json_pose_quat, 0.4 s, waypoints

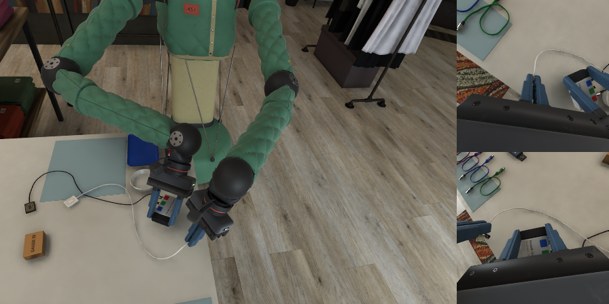R 1009 -154 56, 60 -29 -75, -44 -90 -1, 50. L 1083 -80 64, 19 -40 -90, -87 -49 4, 4. Camera 1421 -114 726, -68 18 -71, 13 98 12
{"right": {"position": [1.009, -0.154, 0.056], "rotation": [0.078, 0.909, -0.215, 0.348], "gripper": 0.050}, "left": {"position": [1.083, -0.080, 0.064], "rotation": [0.130, 0.843, -0.486, 0.188], "gripper": 0.004}}

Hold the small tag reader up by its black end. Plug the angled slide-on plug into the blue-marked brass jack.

{"right": {"position": [1.005, -0.171, 0.087], "rotation": [-0.001, 0.899, -0.270, 0.345], "gripper": 0.040}, "left": {"position": [1.064, -0.094, 0.074], "rotation": [0.233, 0.878, -0.384, 0.165], "gripper": 0.000}}
